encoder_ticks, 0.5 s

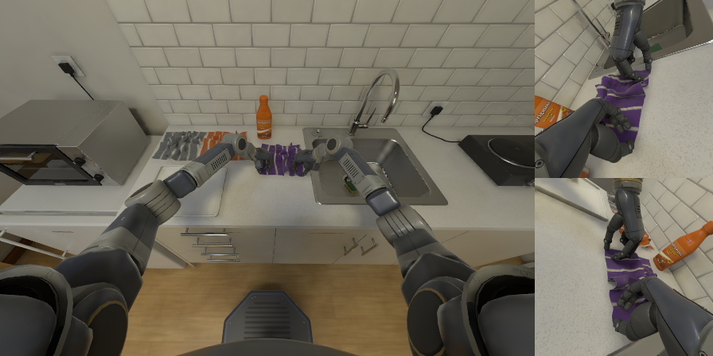R joints 28 54 -58 53 67 -60 -43, 630 -147 925, 0 0 -100, 63 78 0, 20, tips 15 29 125, 24 64 126, 6 63 125, -10 40 66, -22 39 60. L joints 11 61 -69 45 72 -50 -28, 642 14 926, 0 0 -100, -62 79 0, 18, tips 15 -29 125, 24 -62 126, 6 -63 126, -10 -40 66, -21 -39 60. Torso joints 686. Base. Head 0 52. Camera 109 -1 1541, 62 0 -78, 0 -100 0
2363,2662,1391,2654,2813,1360,1559,20,15,29,125,24,64,126,6,63,125,-10,40,66,-22,39,60,2175,2747,1267,2561,2868,1483,1726,18,15,-29,125,24,-62,126,6,-63,126,-10,-40,66,-21,-39,60,686,0,0,2048,2047,2634

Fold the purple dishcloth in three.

2362,2661,1391,2650,2814,1362,1557,1,15,39,125,24,52,126,6,54,126,-10,41,66,-21,39,59,2173,2746,1267,2558,2869,1484,1723,0,15,-39,124,24,-50,126,6,-52,126,-10,-40,66,-21,-39,60,686,0,0,2048,2047,2634
